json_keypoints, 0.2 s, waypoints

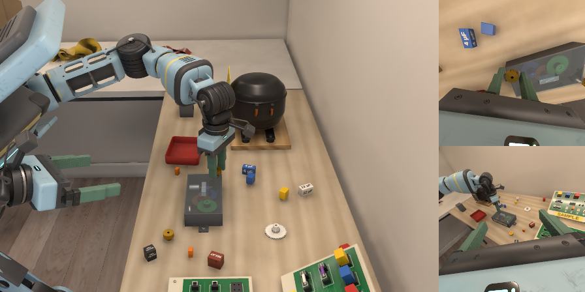R 444 -110 280, 66 69 -29, 73 -69 3, 110. L 602 241 63, 0 0 -100, -37 -93 0, 33. Base. Camera 761 -724 742, -13 84 -53, 99 15 -1
{"right": {"points": [364.1, -192.7, 314.6, 396.4, -65.3, 278.0, 490.8, -154.5, 281.4]}, "left": {"points": [602.0, 240.2, 183.2, 591.7, 216.2, 63.1, 611.6, 265.5, 63.3]}, "base": [0.0, 0.0, 0.000]}

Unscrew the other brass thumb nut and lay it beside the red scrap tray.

{"right": {"points": [364.0, -192.7, 314.7, 396.4, -65.3, 278.1, 490.8, -154.6, 281.5]}, "left": {"points": [602.2, 241.1, 183.2, 581.5, 223.6, 63.3, 621.9, 258.2, 63.1]}, "base": [0.1, 0.2, 0.000]}
